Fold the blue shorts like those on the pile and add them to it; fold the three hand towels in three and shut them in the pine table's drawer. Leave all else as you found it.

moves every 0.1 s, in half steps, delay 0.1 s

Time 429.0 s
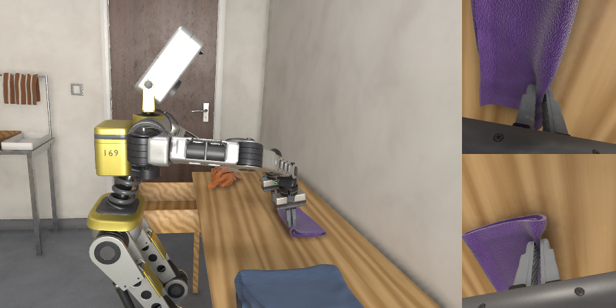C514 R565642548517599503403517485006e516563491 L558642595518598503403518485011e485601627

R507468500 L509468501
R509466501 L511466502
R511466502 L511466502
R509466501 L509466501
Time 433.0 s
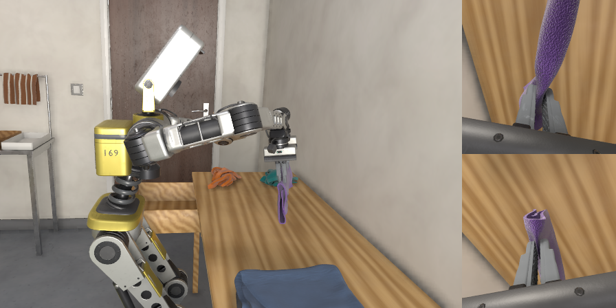C514 R549600545515599496404516524006e511535482 L561600590515599496404516524010e496573628

R453492499502528501500 L494490480499530502500
R457494501499528502500 L495496478502530501500
R457494501499528502500 L495494478502530501500
R455496500501528503500 L497494479500528500500
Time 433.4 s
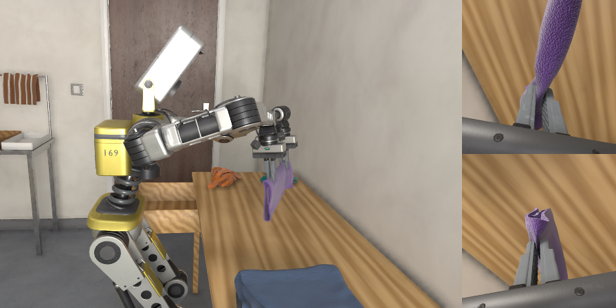C514 R539598545513599493411515544006e510532481 L559598586513599494411515544010e497572627

R455494500502528501500 L497494479500528500500e502488497
R457492501502528501500 L495494478500530500500e504482498
R457494501502528501500 L494494480500530500500e504482498
R460496503500528500500 L496496476500528500500
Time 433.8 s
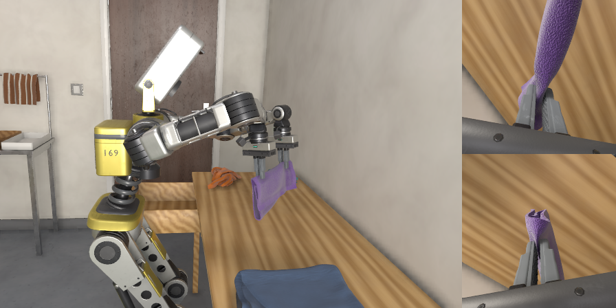C514 R530597544511599491422514561006e508529480 L559597581511599491422514561010e498568626

R464500508499528502500 L496500473500528500500
R467500510499528502500 L496500473500530500500
R470500510500528500500 L496500476500530500500
R469500508500526500500 L497498475500528500500
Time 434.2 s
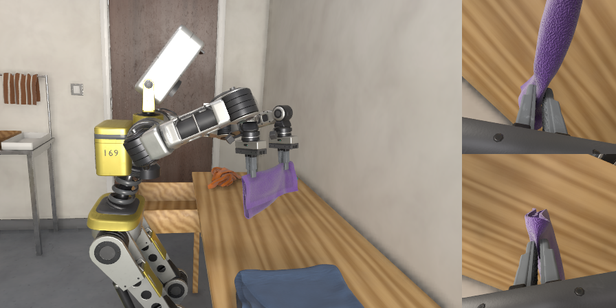C514 R522597546509599489437514576006e507526483 L558597576509599489437514576010e499568623

R469500508500526500500e493484515 L496500473500528500500
R467500510500528500500 L496500473500528500500
R470500510500526500500 L496500476500528500500
R482500505502516501500 L498500485500518500500
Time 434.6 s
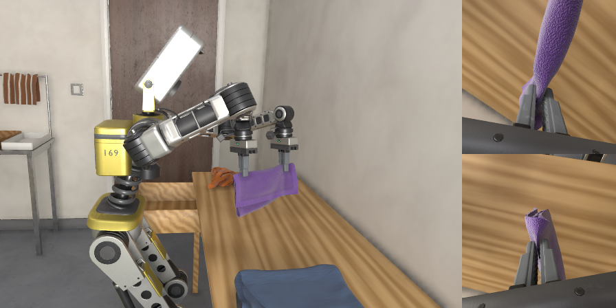C514 R515597548507599487454515587006e506523486 L557597570506599488453514587010e500567619

hold
hold
hold
R500500500
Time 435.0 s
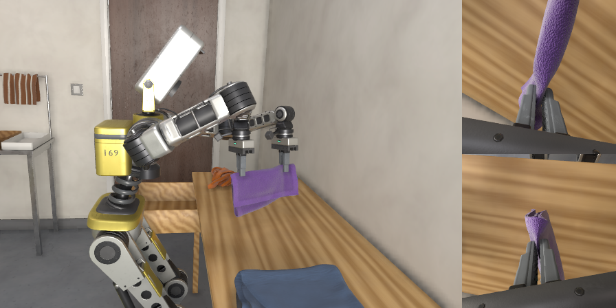C514 R515597548506599488455514588006e506523486 L557597570506599488455514588010e500567618

hold
hold
hold
hold
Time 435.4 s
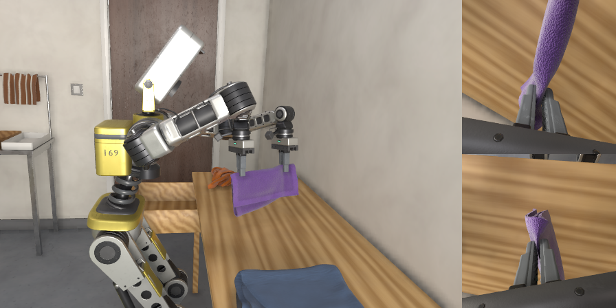C514 R515597548506599488455514588006e506523485 L557597570506599488455514588010e500567618

B500500504
B500500512
B500500521
R499500502 L499500502 B500500530
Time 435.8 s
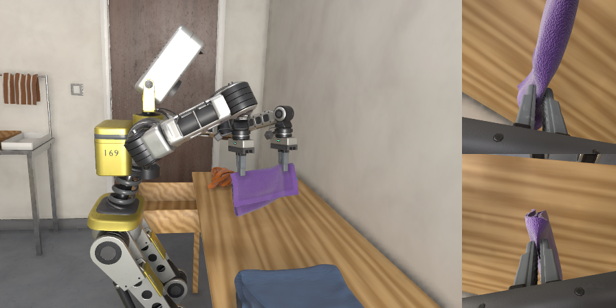C514 R514597552507599488452514586006e508523488 L556597575507599488451514586010e498567621

R499500502 B500500537
L501500503 B500500545
B500500551
R499500502 L499498502 B500500558
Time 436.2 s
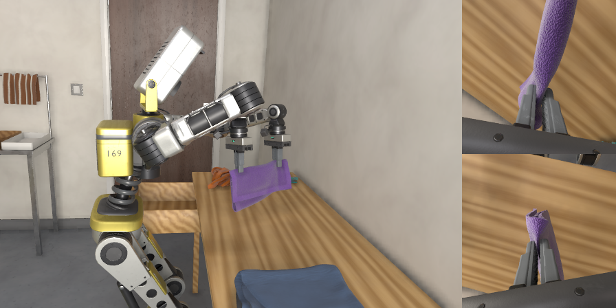C514 R513597563508599489442514580006e514523500 L551597591508599489442514580010e487567630

L499498502500498500500 B500500564
L499500502500496500500 B500500569
B500500573
L500500500 B500500576
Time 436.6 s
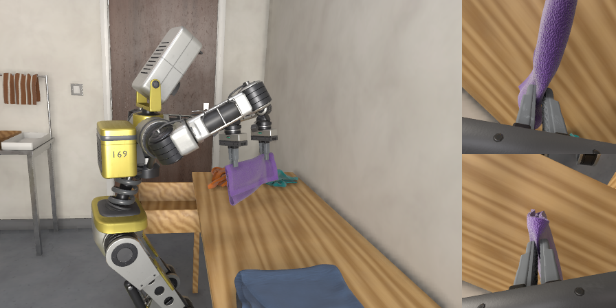C514 R507597582510599491427514566006e521523520 L538597617510599491426514566010e468567642

B500500579
B500500582
B500500583
B500500583
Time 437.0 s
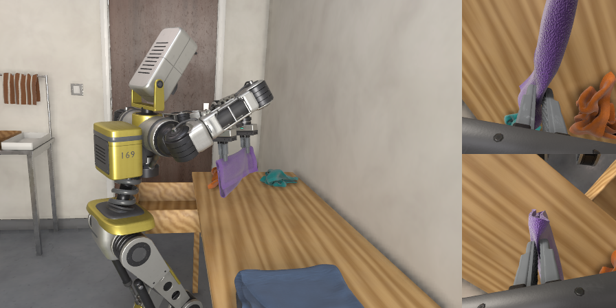C514 R495597601512599493413514547006e524523545 L517597643512599493412514546010e442567650

L500500500500498500500 B500500582
B500500581
B500500579
B500500575
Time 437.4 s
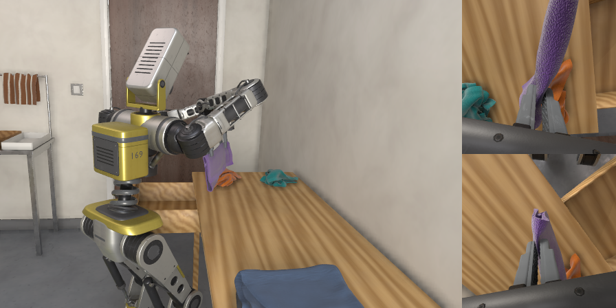C514 R479597617513599496404514524006e521523569 L490597663514599497404514523010e416567652

B500500571
B500500567
B500500562
B500500555
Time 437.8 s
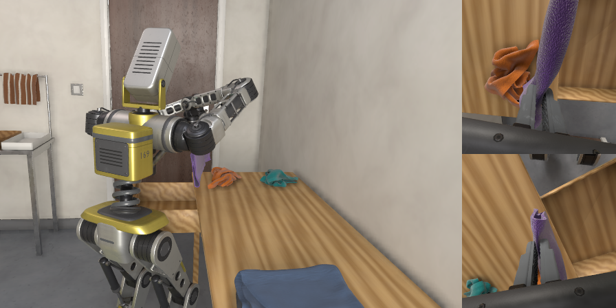C514 R462597627514599499401514504006e513523589 L464597674514599499401514503010e394567648

B500500548
B500500541
L503498499 B500500534
B500500526
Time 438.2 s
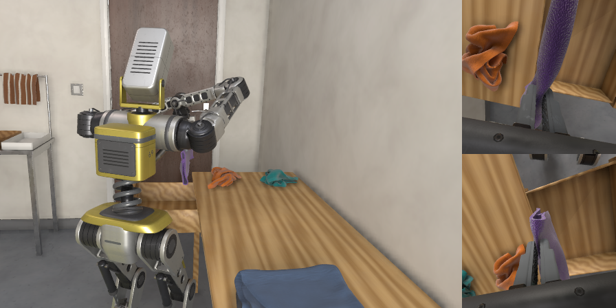C514 R451597631514599501401514491006e507523600 L447597678514599501401514490010e381567643

B500500518
R503500499 L503500499 B500500509
hold
hold
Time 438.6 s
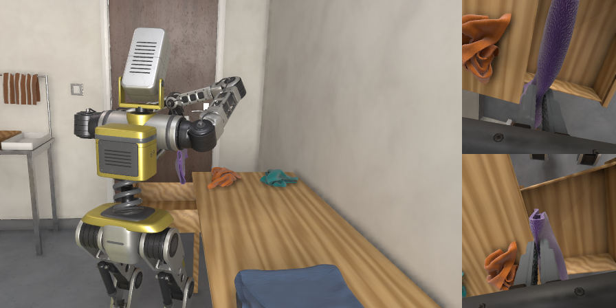C514 R449597632514599502402514488006e505523603 L443597679514599502402514487010e378567642

hold
hold
hold
hold
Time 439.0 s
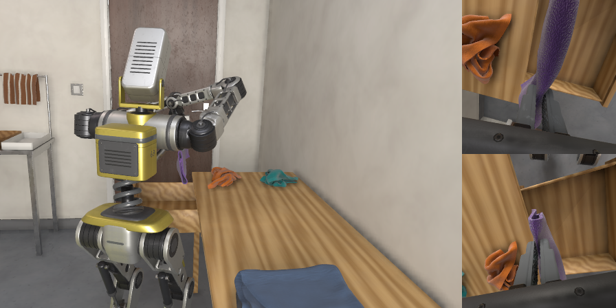C514 R449597632514599502402514488006e505523603 L443597679514599502402514487010e378567642

hold
hold
hold
hold
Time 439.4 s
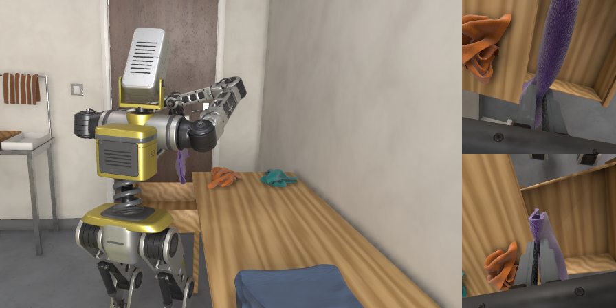C514 R449597632514599502402514488006e505523603 L443597679514599502402514487010e378567642

hold
hold
hold
hold
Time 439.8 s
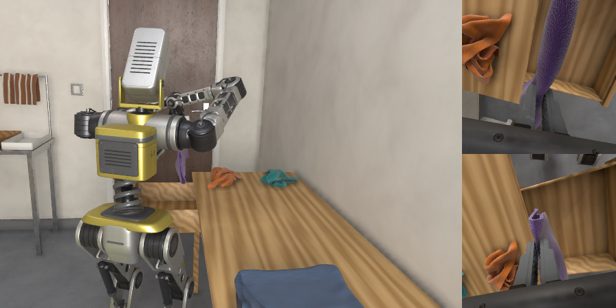C514 R449597632514599502402514488006e505523603 L443597679514599502402514487010e378567642

hold
hold
hold
hold
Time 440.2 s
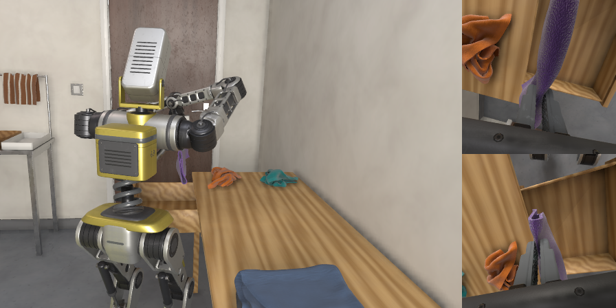C514 R449597632514599502402514488006e505523603 L443597679514599502402514487010e378567642

R504526500 L503526499
R507550500499498502500 L506550499499498502500
R509562501 L506562502
R509560501501498503500 L506560502501496503500
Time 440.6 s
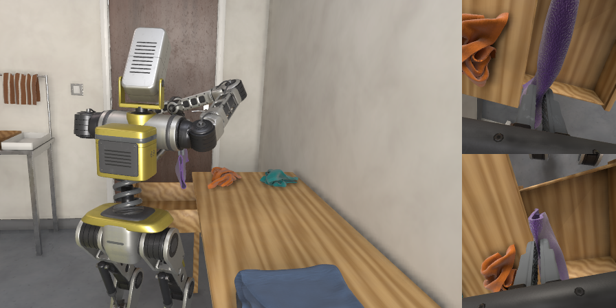C514 R450605632513599501402513487006e506527605 L444605679513599501402513487010e378571641

R508560498501498503500 L506560499501496503500
R508560498501498503500 L506560499
R509560501501498503500 L504560500501498503500
R509560501 L504558500
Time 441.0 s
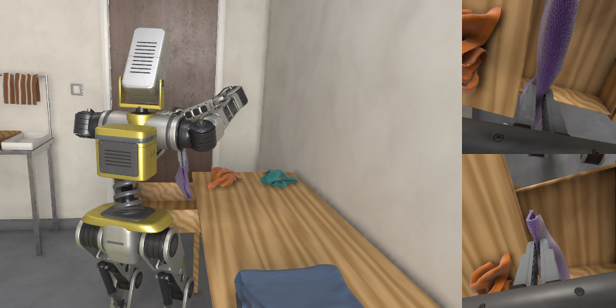C514 R452618632511599502402511485006e507534607 L445618679511599502402511486010e379577640

R507556500 L503554499499498502500
R503550499 L503550499499498502500
R500546500499498502500 L503548499
R502548501e494524510 L503548499
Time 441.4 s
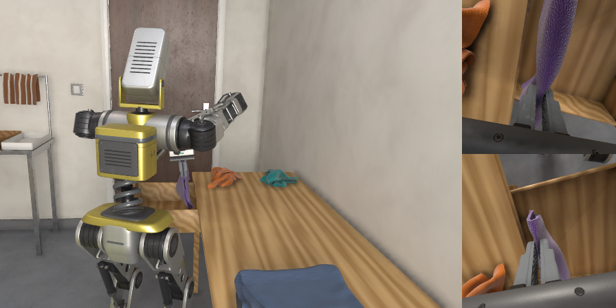C514 R453631632510599501402510485006e507540610 L446631679510599501402510485010e380582639

R502548501e492520509 L502548501
R502548501502500501500 L500548500501498503500
R503548499 L502548501
R503546499 L503548499
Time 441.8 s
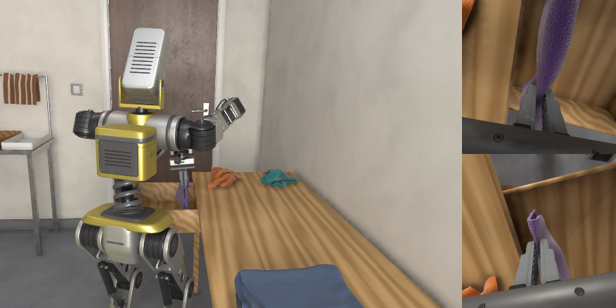C514 R453641632509600502402510485006e505546612 L446640679509600502402509485010e382587637

R502548501499500502500 L502548501
R498546499 L499546502
R491540499 L491538499
R485532498 L483530496
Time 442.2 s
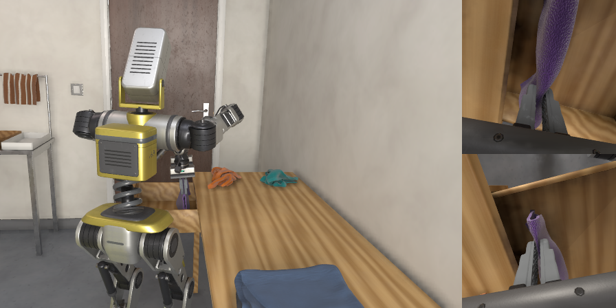C514 R453650632509600501402509484006e503553614 L446650679509600502402509485010e383591635

R481528497501500498500 L479528496
R479526496 L479528499
R479526496 L481528497498498499500
R479528499501500498500 L479528496
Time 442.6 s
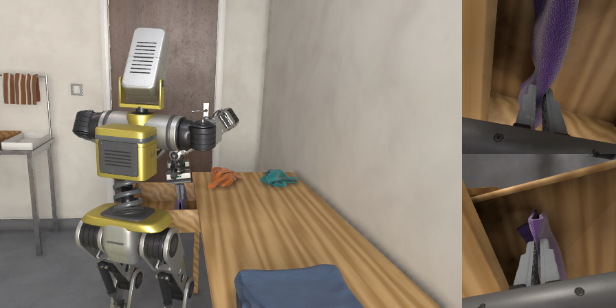C514 R448657631510600502402510485006e498557616 L441657678510600501402510484010e379594634

R476528497 L476528497499500497500
R473528494501500498500 L472528496
R472528496501500498500 L472528496501498498500e469508497
R472530496499500497500 L473528494501498498500
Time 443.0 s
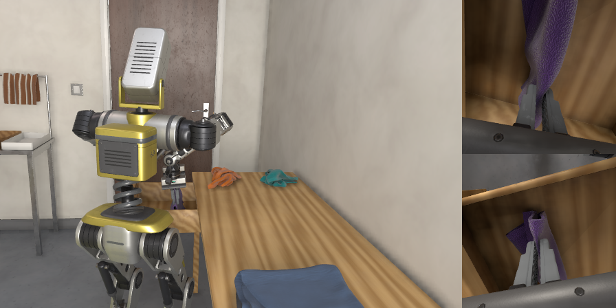C514 R443663631511599502402511485006e491563617 L436663677511599502402511485010e373597633

R472528496 L472528496499498497500
R472528496501500498500 L472530496499498497500
R472528496501500498500e478542498 L472530496
R470528495501500498500e479544496 L472528496501500498500
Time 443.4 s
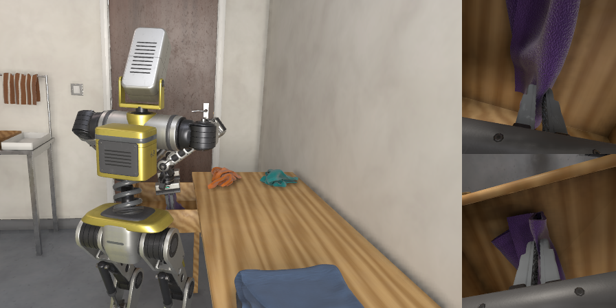C514 R436669630513599502402513485006e485570617 L430669676513599502402513485010e367599631

R472528496501500498500e477542495 L470526495
R470526495500500496500e477544492 L469526497500498496500
R470524495e479550489 L469526497
R470524495501500498500e477550488 L470524495500498496500
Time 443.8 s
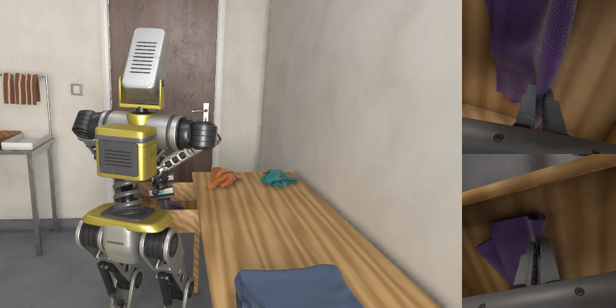C514 R430675629515599502402515485006e480580615 L423675675515599502402515485010e361602629

R472526496502500497500e476546485 L470524495
R470524495e474544486 L472526496499500497500
R476520497e479530489 L476522497499500497500
R482516498e481518493 L482516498
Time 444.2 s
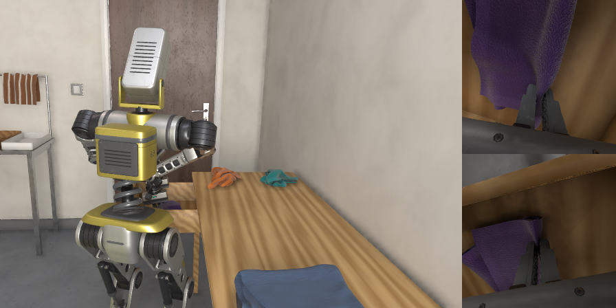C514 R424680628517599503403517485006e475588612 L417680674517599502403517485010e357604627

R487516499e484518492 L485514498
R488516497e487520491 L487514499
R491508499e492514495 L491510499
hold
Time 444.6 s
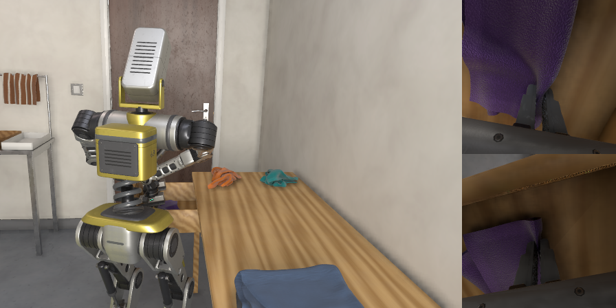C514 R421683627517599503403517485006e473592611 L414682674517598502403518485010e355605626

hold
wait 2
R500502500 L500504500
R500504500
R500506500 L500504500
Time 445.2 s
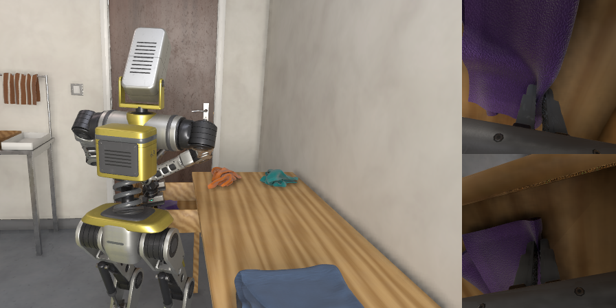C514 R421683627517599503403517485006e473592611 L414682674517598502403518485010e355605626

R500504500 L500504500
R502504501
R503504499 L500504500
R501504498
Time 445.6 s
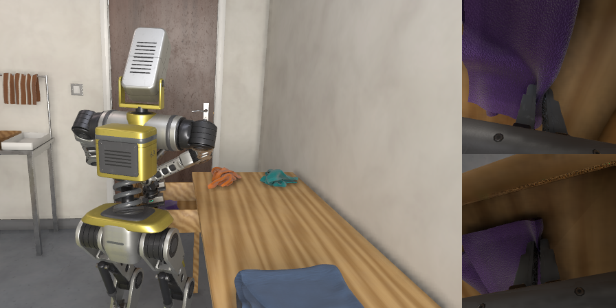C514 R422684627517599503403517485006e473593610 L414683674517598502403518485010e355605626

hold
R500502500
hold
hold
L500500500
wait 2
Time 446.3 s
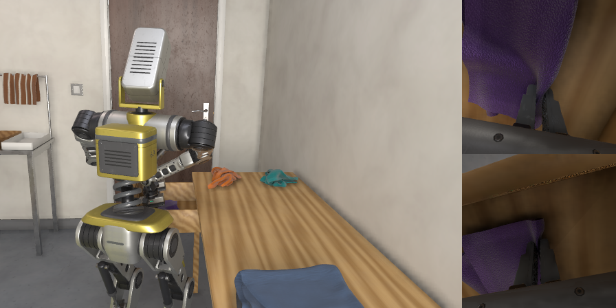C514 R422684627517599503403517485006e473593610 L414682674517598502403517485010e355605626

hold
L500500500
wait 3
R502500501498500499524 L500502500500500500520
R506500502498500499540 L500502500500500500540
R506500502500500500539
R508498503500500500524 L502500501500500500516
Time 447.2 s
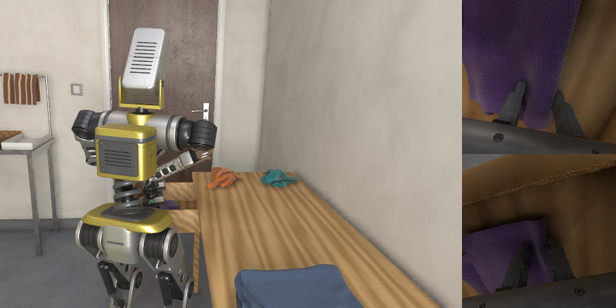C514 R422684627517598502403517485050e473593611 L414683674517598502403517485050e355605626

R506498502
R506498502
R504500500
hold
